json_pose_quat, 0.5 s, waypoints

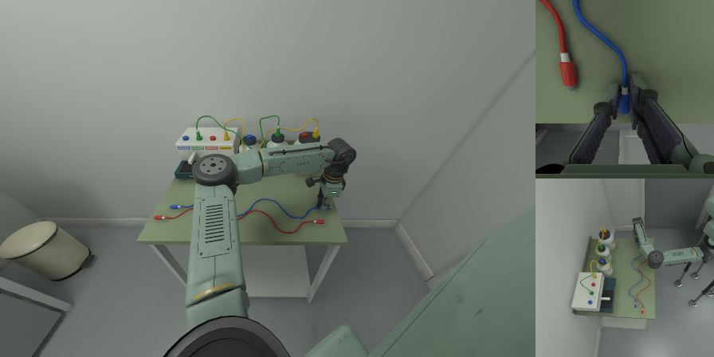R 513 -454 18, 0 -1 -100, 86 -51 1, 12. Base. Head -30 41. Camera 229 -42 556, 65 -38 -66, -50 -87 0
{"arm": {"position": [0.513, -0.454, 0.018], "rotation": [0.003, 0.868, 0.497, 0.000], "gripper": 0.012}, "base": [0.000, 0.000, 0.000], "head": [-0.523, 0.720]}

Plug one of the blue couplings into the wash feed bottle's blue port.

{"arm": {"position": [0.558, -0.431, 0.112], "rotation": [-0.022, 0.958, 0.273, 0.083], "gripper": 0.000}}
